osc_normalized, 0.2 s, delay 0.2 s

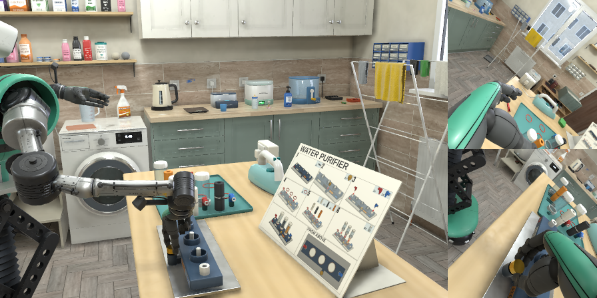R 145 -627 58, 1 0 -100, 59 81 0, 17, tips 13 30 124, 24 63 126, 6 60 124, -10 40 62, -21 40 56. L 494 94 366, 1 -96 -27, -100 -3 8, 96, tips 15 12 123, 21 -106 124, 4 -106 125, -13 -107 122, -28 -104 102. Base. Camera -580 -1316 570, 79 56 -24, 58 -82 -2

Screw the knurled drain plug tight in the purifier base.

[-0.003, 0.004, 0.000, 0.010, -0.006, -0.597, 0.95, 0.007, 0.002, 0.002, 0.000, 0.000, 0.000, 0.000, 0.000, 0.000, 0.000, 0.008, -0.012, -0.003, -0.001, -0.010, 0.000, 0.000, 0.000, 0.000, 0.000, 0.000, -1.00, 0.000, 0.000, 0.000, 0.000, 0.000, 0.000, 0.000, 0.000, 0.000, 0.000, 0.000, 0.000, 0.000, 0.000, 0.000, 0.000, 0.000, 0.000]
